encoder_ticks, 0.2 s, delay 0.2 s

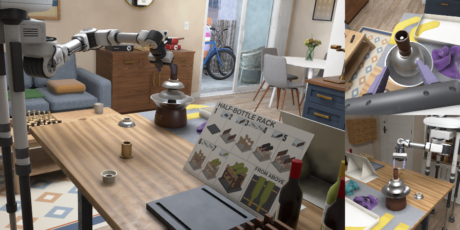R joints -39 103 82 106 120 99 -95, 834 -43 300, 60 37 -71, 53 -85 1, 65. Torso joints 663. Base. Camera -160 -1459 598, 57 77 -29, 81 -58 7
1602,3217,2986,3251,3416,3177,972,65,663,0,0,2048

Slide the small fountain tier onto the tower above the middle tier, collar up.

1556,3244,3069,3401,3341,3210,728,65,662,0,0,2048
